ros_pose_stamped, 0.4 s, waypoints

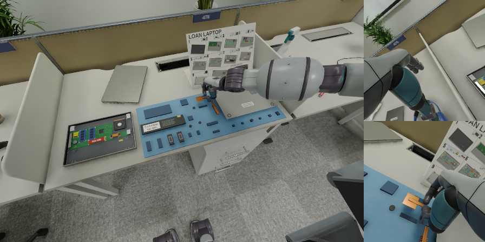R 675 -311 799, 2 12 -99, 100 1 2, 0, tips 24 46 134, 28 69 136, 9 56 79. L 641 579 1022, 0 0 -100, -100 0 0, 119, tips 21 13 152, 30 -130 154, 6 -130 154. Base. Head -17 58. Camera 179 -20 1434, 51 -15 -85, -29 -96 0
right_pose: {position: {x: 0.6753, y: -0.3106, z: 0.7986}, orientation: {x: -0.703, y: -0.709, z: -0.049, w: 0.033}}
right_gripper: {position: 0.0000}
right_thumb: {thumb_x: 0.0244, thumb_y: 0.0459, thumb_z: 0.1335}
right_index: {index_x: 0.0277, index_y: 0.0693, index_z: 0.1355}
right_middle: {middle_x: 0.0088, middle_y: 0.0561, middle_z: 0.0785}
left_pose: {position: {x: 0.6407, y: 0.5793, z: 1.0223}, orientation: {x: -0.707, y: 0.707, z: 0.000, w: 0.001}}
left_gripper: {position: 0.1190}
left_thumb: {thumb_x: 0.0214, thumb_y: 0.0135, thumb_z: 0.1519}
left_index: {index_x: 0.0299, index_y: -0.1296, index_z: 0.1536}
left_middle: {middle_x: 0.0058, middle_y: -0.1301, middle_z: 0.1545}
base: {forward: 0.0000, left: 0.0000, turn_left: 0.000}
head: {pan: -0.290, tilt: 1.009}

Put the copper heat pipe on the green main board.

right_pose: {position: {x: 0.6781, y: -0.1655, z: 0.8052}, orientation: {x: -0.556, y: -0.829, z: -0.041, w: 0.042}}
right_thumb: {thumb_x: 0.0250, thumb_y: 0.0551, thumb_z: 0.1280}
right_index: {index_x: 0.0284, index_y: 0.0605, index_z: 0.1304}
right_middle: {middle_x: 0.0088, middle_y: 0.0561, middle_z: 0.0784}
left_pose: {position: {x: 0.6414, y: 0.5798, z: 1.0212}, orientation: {x: -0.707, y: 0.707, z: 0.000, w: 0.000}}
